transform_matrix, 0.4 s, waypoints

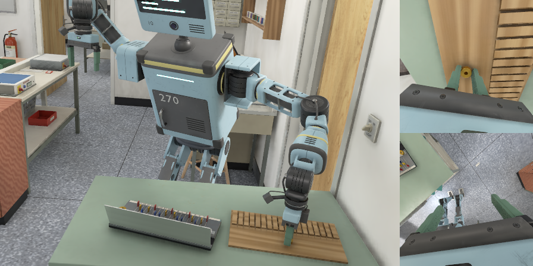R 365 -293 1171, 0 0 -100, 0 -100 0, 110. L 458 591 769, 1 1 -100, -100 -3 -1, 25. Base. Camera 1507 713 1477, -86 -37 -35, -42 90 8
right matrix: 1.000 0.000 0.003 0.365 0.000 -1.000 0.000 -0.293 0.003 0.000 -1.000 1.171; gripper: 0.110
left matrix: 0.033 -0.999 0.007 0.458 -0.999 -0.033 0.007 0.591 -0.006 -0.007 -1.000 0.769; gripper: 0.025
base: 0.000 0.000 0.000

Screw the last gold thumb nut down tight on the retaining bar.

right matrix: 1.000 0.000 0.002 0.365 0.000 -1.000 0.000 -0.293 0.002 0.000 -1.000 1.171
left matrix: 0.033 -0.999 0.009 0.459 -0.999 -0.033 0.006 0.591 -0.006 -0.009 -1.000 0.777; gripper: 0.000
